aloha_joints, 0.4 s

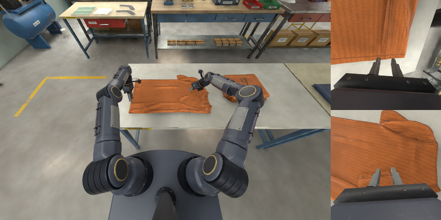R joints 26 71 32 55 -34 41 157, 704 -227 857, 35 35 -87, 41 -89 -20, 31. L joints 11 83 9 22 -30 97 -91, 602 279 852, -41 0 -91, -91 0 41, 30. Torso joints 579. Base. Head 0 58. Camera 44 0 1579, 53 0 -85, 0 -100 0
[0.185, 1.454, 0.159, 0.382, -0.532, 1.701, -1.591, 0.28, 0.456, 1.242, 0.564, 0.956, -0.592, 0.724, 2.743, 0.28, 0.579, 0.000, 0.000, 0.000, 0.001, 1.011]

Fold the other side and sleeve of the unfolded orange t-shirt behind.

[0.188, 1.266, 0.171, 0.650, -0.527, 1.543, -1.525, 0.28, 0.407, 1.187, 0.572, 0.926, -0.648, 0.858, 2.615, 0.32, 0.579, 0.000, 0.000, -0.001, -0.001, 1.011]
